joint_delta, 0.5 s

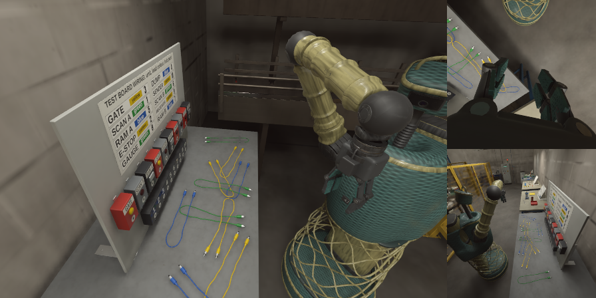R joints 151 16 68 101 -33 -83 69, 517 113 418, 0 0 -100, -1 100 0, 60. Torso joints 486. Base. Camera 969 321 831, -37 -72 -58, -90 44 2

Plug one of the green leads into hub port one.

R432633518628388514247473 B500500500
